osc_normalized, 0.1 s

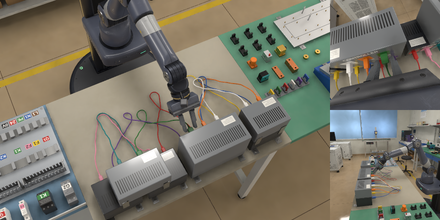R 721 24 127, 64 -2 -77, -1 -100 1, 31. Base. Camera 1267 -398 1503, -42 24 -88, 46 89 2

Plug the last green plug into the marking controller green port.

[-0.048, -0.050, 0.042, 0.000, 0.000, 0.000, 0.50, 0.000, 0.000, 0.000]
